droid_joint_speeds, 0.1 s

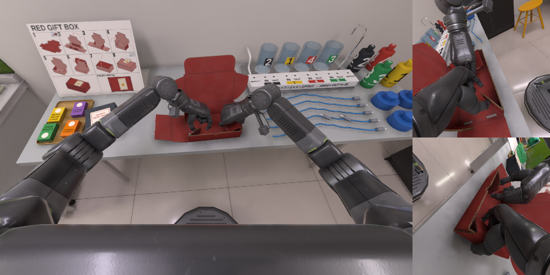R joints 38 28 -44 92 61 -71 -63, 483 -104 882, 32 -10 -94, -7 99 -12, 43, tips 14 5 124, 14 81 125, 6 44 72, -10 40 65, -21 40 58. L joints 49 24 -55 85 78 -71 -29, 441 19 909, -18 -4 -98, -23 97 0, 23, tips 15 -20 124, 15 -72 125, 6 -43 74, -10 -40 66, -21 -40 59. Torso joints 378. Base. Head 0 58. Camera 60 -1 1456, 53 0 -85, 0 -100 0

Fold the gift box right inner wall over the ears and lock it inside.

[0.00, 0.00, 0.00, 0.00, 0.00, 0.00, 0.00, 0.58, 0.000, 0.000, 0.000, 0.000, 0.000, 0.000, 0.000, 0.000, 0.000, 0.000, 0.000, 0.000, 0.000, 0.000, 0.000, -0.06, -0.01, -0.02, 0.13, -0.04, 0.03, 0.15, 0.78, 0.000, 0.000, 0.000, 0.000, 0.000, 0.000, 0.000, 0.000, 0.000, 0.000, 0.000, 0.000, 0.000, 0.000, 0.000, 0.000, 0.000, 0.000, 0.00, 0.00, 0.00]
